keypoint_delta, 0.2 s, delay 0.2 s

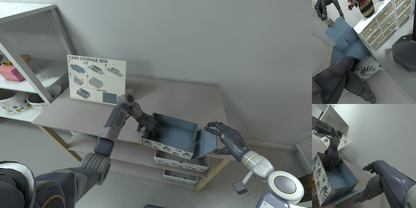R 232 491 275, -27 79 55, -30 -61 73, 88, tips 15 -4 125, 21 96 127, 4 103 126, -12 100 122, -28 99 105. L -46 646 400, -1 100 2, -94 -2 35, 96, tips 15 12 123, 21 -105 125, 4 -106 125, -13 -107 121, -28 -104 102. Base. Camera 1464, 0 72 70, 100 0 0

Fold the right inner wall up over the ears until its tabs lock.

R575532449492496491544525493t500510502i500498500m500496500r500497500l500498501 L505513498487494501487506501t500500500i500498499m498501502r500500500l500501500 B500500500
